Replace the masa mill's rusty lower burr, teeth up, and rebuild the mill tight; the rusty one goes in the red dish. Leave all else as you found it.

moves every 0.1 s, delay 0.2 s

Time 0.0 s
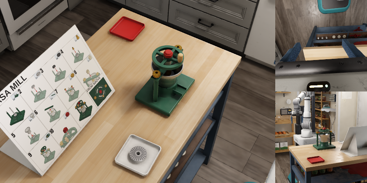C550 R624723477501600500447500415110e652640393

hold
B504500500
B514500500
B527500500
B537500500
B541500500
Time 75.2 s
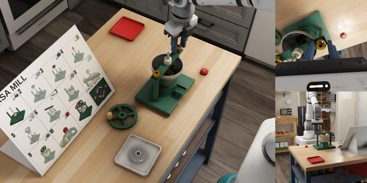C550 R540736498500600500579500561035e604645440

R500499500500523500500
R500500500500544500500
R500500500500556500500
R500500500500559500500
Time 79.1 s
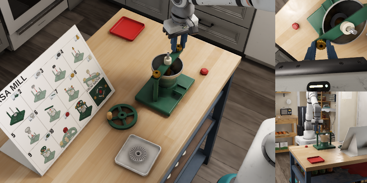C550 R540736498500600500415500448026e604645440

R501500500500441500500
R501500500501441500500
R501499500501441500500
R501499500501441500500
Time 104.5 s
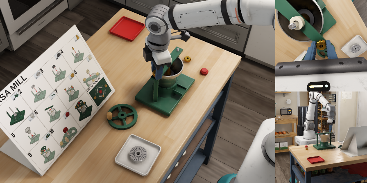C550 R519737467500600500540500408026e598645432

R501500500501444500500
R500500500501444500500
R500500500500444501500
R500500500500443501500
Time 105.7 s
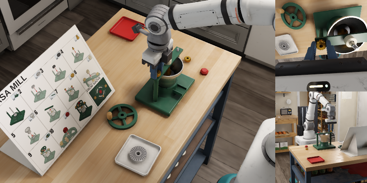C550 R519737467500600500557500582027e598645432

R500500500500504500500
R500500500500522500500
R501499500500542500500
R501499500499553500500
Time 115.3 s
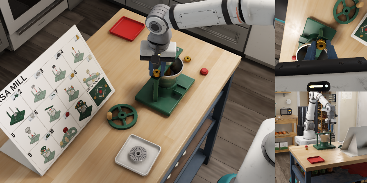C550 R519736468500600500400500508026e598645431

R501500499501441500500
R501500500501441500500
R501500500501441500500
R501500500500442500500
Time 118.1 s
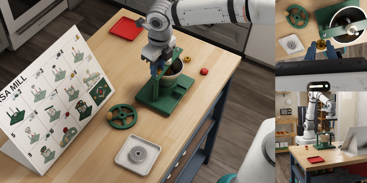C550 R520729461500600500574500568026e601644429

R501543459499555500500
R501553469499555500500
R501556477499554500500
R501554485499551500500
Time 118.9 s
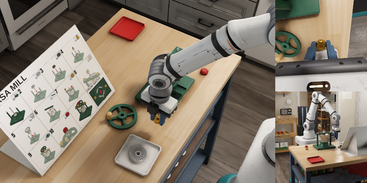C550 R520765438500600500576500435026e591647425

R500519499500507500500
R500512500
R500508500
R500504500
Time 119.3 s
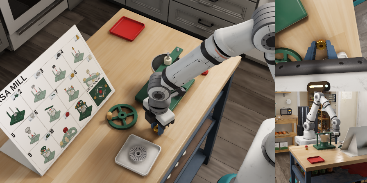C550 R520776437500600500559500419026e584650426

hold
hold
R501502500500500500513
hold
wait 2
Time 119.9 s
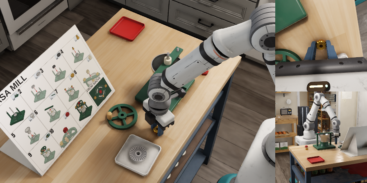C550 R520777437500600500559500419026e583651426

hold
hold
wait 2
R500491500
R500480501
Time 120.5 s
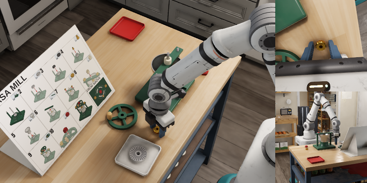C550 R520777437500600500559500419039e582651426

R500461503500497500500
R501446507500495500500
R503437514500493500500
R505436521500493500503
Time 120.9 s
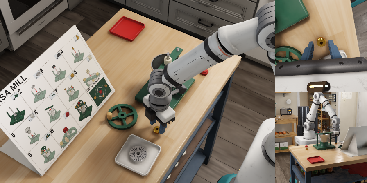C550 R520769438500600500560500420039e588648425

R505438528500493500500
R506441533500493500504
R507445538500492499500
R508449544500492499505
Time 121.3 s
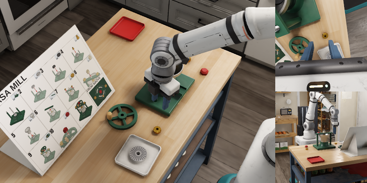C550 R522743446499600500568501426039e602643425

R509456550500493500500
R511465554500493500500
R510484550501494500500
R508504542501495499500
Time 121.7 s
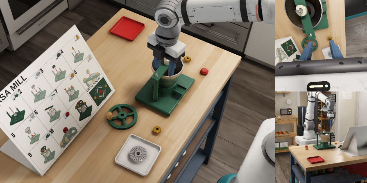C550 R525722463500600500575500434044e608642427

R505523530501495499500
R503533520501495500500
R502531510501496500500
R501522504
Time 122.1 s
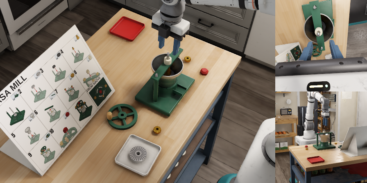C550 R529721480500600500580500441044e606643432

R500512500500499500500
hold
hold
R501499500
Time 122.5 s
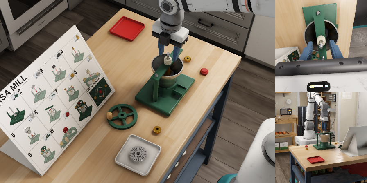C550 R530731483500600500583500444044e603644434

hold
hold
R500510500
R500521500
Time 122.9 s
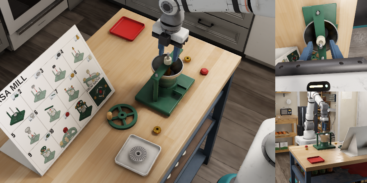C550 R530731483500600500583500444044e603644434

R500523501
R500517500
R500509500
hold
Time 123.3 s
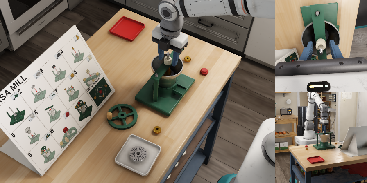C550 R530738483500600500583500444044e601645435

R500500500
R501499500500500500471
hold
R500500500
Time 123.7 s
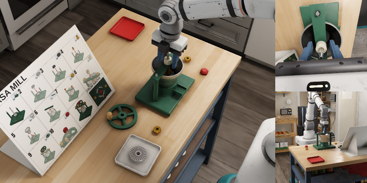C550 R530740483500600500583500444044e601645436

hold
hold
hold
hold
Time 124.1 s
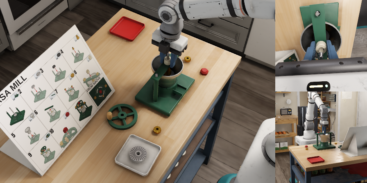C550 R530740483500600500583500444028e601645436

hold
R500487500
R500473500
R500460500
R500455501500501500500
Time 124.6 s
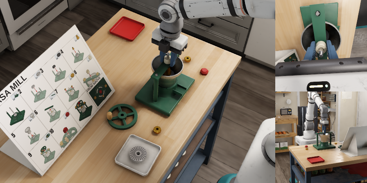C550 R530737483500600500583500444028e601645436

R498461506500505500500
R496475514500509500500
R492498528500515500500
R488518540500519500500
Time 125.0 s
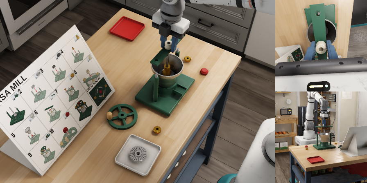C550 R529721484500600500580500440028e605644434

R486535547500523500500
R485543549500525500500
R486548548500526500500
R486550546501526500500
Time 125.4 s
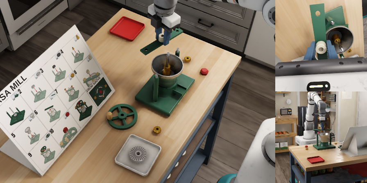C550 R525730501500600500560499420028e596648443

R487552543501526501500
R488552540501526501500
R490550535500524500500
R492546529500521500500
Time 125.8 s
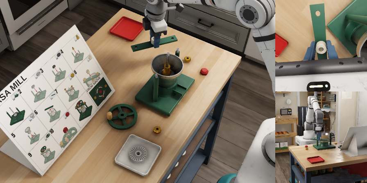C550 R519751519500600500527500404028e584659458

R494540521501518501500
R496535514501515501500
R498526507501509500500
R500519502
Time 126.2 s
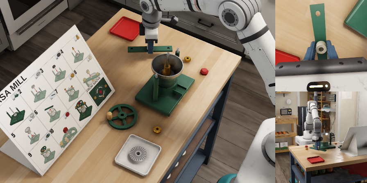C550 R516769531500600500498500400028e576672470

R500511500
R500507499
R500503500
hold
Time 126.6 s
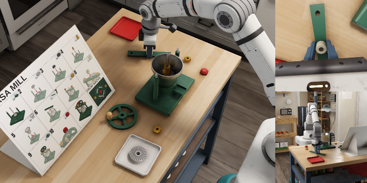C550 R516777532500600500492500400028e574676473

hold
R500503499500500500516
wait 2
R500502500
hold
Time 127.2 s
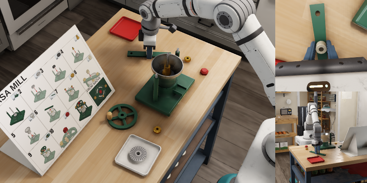C550 R516777532500600500493500400031e573676473

hold
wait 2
R500494500
R501485499500499500500
R502466496500493500500
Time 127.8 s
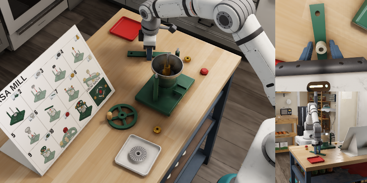C550 R516777532500600500493500400044e573676473

R503451491500486500500
R504442484500482500500
R507442477500480500508
R509443472500480500500
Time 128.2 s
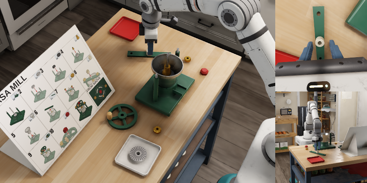C550 R516765530500600500502500400044e577671469

R509444468500480500516
R510446465500480500500
R511449462500480500515
R513452458499480499500
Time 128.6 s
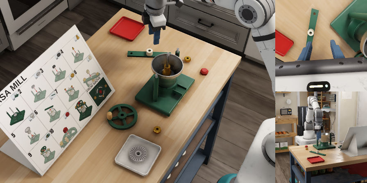C550 R519742519500600501530501405053e585659458

R514457455499480499504
R514468453500481500500
R514481454500483500500
R512501461499485500500
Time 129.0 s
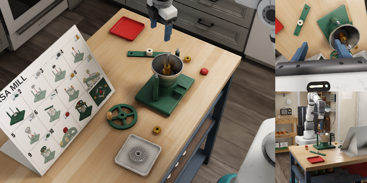C550 R524722502500600500556500417072e595649444

R508519470499487499500
R505532480499488499500
R503536488500488500500
R501531495500490500500
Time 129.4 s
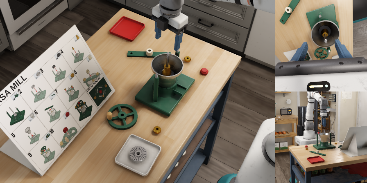C550 R529721486500600500573500432072e604644435

R500521499500493500500
R500510500
R501503500
hold
